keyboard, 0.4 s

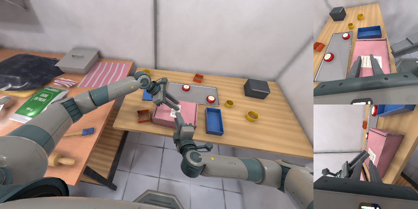R 105 577 380, -7 31 95, -9 94 -32, 24. L 113 608 480, 70 71 -2, -7 3 -100, 34. Base. Head 10 51. Camera 709, 0 78 63, 100 0 0

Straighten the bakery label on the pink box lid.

R> d56 r26 w17 i3 e8 l1 z34 L> a3 f11 s12
